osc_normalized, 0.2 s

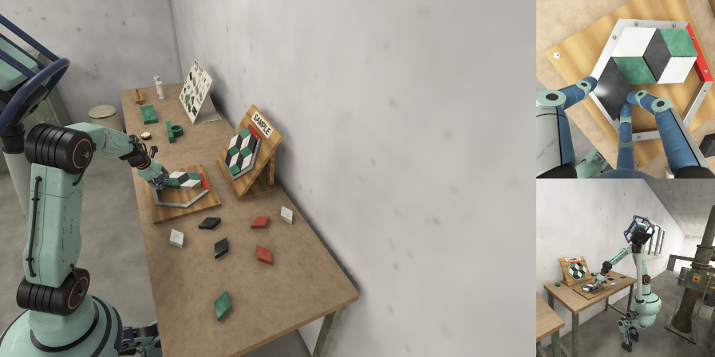R 283 435 67, 31 25 -92, 50 -86 -6, 32, tips 0 -53 147, 7 6 147, -9 6 147. Base. Camera 278 -595 871, 33 70 -63, 91 -41 3

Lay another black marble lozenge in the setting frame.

[0.000, 0.002, -0.022, -0.002, 0.000, 0.014, 0.76, 0.000, 0.000, 0.000, 0.000, 0.000, 0.000, 0.000, 0.000, 0.000, 0.000, 0.000, 0.000]
